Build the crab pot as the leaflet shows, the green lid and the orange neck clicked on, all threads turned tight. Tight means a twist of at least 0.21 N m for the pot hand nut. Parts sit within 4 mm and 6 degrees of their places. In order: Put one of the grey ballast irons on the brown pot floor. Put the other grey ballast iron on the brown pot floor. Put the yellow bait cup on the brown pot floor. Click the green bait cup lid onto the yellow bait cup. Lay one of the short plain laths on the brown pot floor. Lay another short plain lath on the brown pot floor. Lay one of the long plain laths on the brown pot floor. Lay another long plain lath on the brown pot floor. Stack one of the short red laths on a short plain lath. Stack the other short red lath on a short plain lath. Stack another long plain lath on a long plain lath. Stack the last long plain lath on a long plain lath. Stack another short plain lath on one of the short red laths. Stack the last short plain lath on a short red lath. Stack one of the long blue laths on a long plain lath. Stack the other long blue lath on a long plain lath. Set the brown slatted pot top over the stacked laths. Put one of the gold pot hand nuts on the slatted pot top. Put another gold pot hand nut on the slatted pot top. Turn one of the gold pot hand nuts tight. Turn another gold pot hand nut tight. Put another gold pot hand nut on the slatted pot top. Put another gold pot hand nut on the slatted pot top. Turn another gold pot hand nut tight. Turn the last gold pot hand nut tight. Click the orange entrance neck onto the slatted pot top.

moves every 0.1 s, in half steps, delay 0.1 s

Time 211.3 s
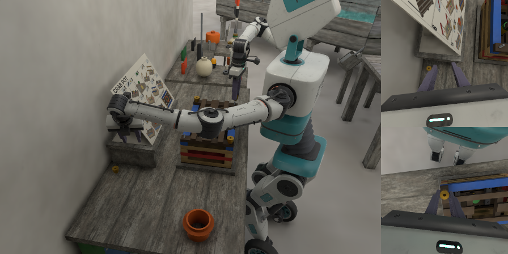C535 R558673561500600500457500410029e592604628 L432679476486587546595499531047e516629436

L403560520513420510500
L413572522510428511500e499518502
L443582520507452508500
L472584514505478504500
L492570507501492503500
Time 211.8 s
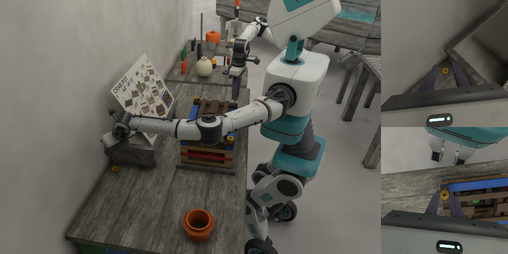C535 R557673562500600500457500410029e592604628 L414696480458582538567499575047e515635437

L498546504
L501520503
hold
L501500503
hold
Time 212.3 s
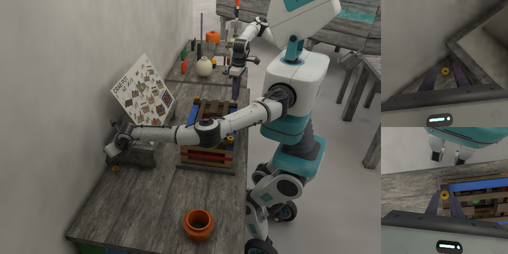C535 R557673562500600500457500410029e592604628 L413705481456582538565500576047e515637438

L500502500
L500514500
L497530501
L497550501
L498562499
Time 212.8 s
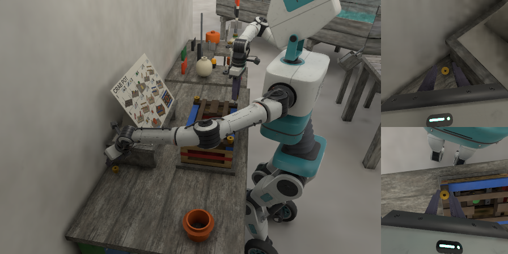C535 R557673562500600500457500410029e592603628 L413713481457582538565500576047e514640439

L500554500
L500536500
L500516500
hold
hold
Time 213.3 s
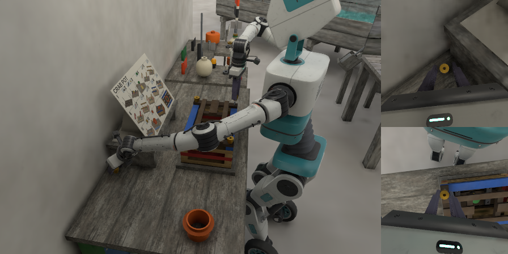C535 R557673562500600500457500410029e592603628 L413720481457582538565500576047e513644442

L501500498499500502468
hold
hold
hold
hold
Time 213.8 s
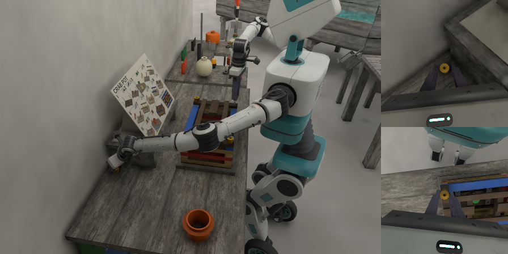C535 R557673562500600500457500410029e592603628 L413720481456582537565501576028e514644441

hold
hold
hold
L502484496
L509464491e505474480
L533440475
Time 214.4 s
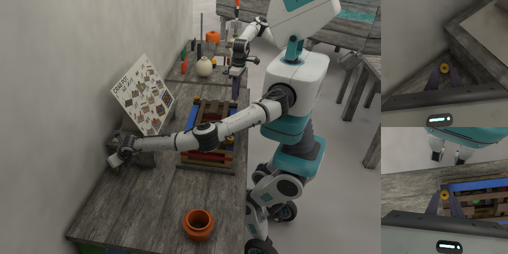C535 R557673562500600500457500410029e592604628 L414716480456582537565501576027e515641439

L558424465
L578420468501500498500
L592422480
L601424495501504498500
L604426508
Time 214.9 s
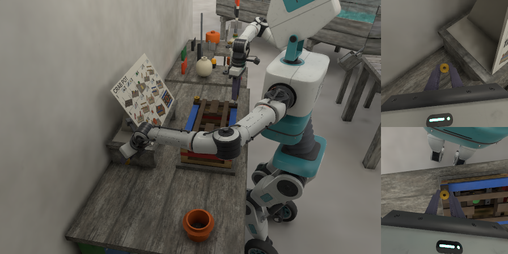C535 R557673562500600500457500410029e592604628 L436695473456582537565501576027e533634417

L605428521501508498500
L605432530499510497500
L603438538499512497500
L605442543501516498500e544510480
L608446547501518498500e536514483
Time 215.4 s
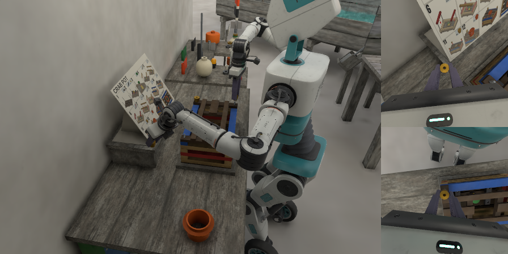C535 R557673562500600500457500410029e592604628 L464677482460582541572501569027e549635407

L610452548501518498500
L608466547501520498500
L602482542501520498500
L571502528500514500500
L537516515500508500500
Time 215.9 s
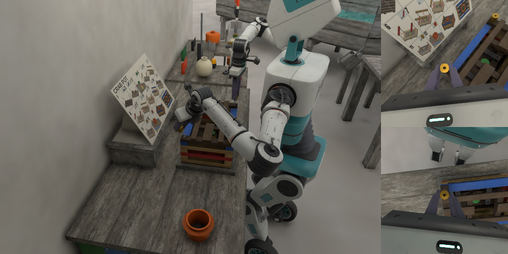C535 R558673562500600500457500410029e592604628 L492671493467582547582501557027e557637404

L515516505501504498500
hold
hold
hold
R500506500 L498504499
R500512500 L498510499
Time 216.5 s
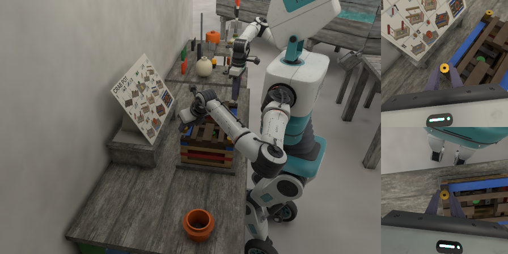C535 R557674562500600500457500410029e592604628 L493673494468582548583500556027e558637404

R500514500 L498514499
R500514500 L500514500
R500514500 L500514500
R500514500 L500514500
L500508500
